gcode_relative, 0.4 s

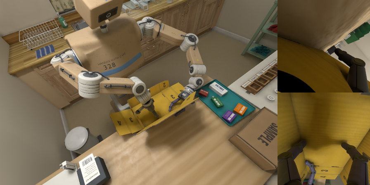R 391 35 871, -1 22 -98, -100 0 1, 92, tips 0 -54 146, 0 55 146. L 481 137 884, 16 -87 -46, 83 -13 54, 55, tips 0 37 146, 0 -35 146. Base. Camera 717 -183 1609, -55 25 -80, 54 83 -12

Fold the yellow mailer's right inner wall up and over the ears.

T1 G91 G1 X2.2 Y-1.1 Z-6.8 A0.1 B-0.1 C0.0 S92.1
T1 M100 (index) 0.0 -1.1 0.5
T2 G91 G1 X-1.3 Y1.3 Z12.5 A0.7 B0.4 C-0.1 S87.9
T2 M100 (index) 0.0 -1.4 0.0
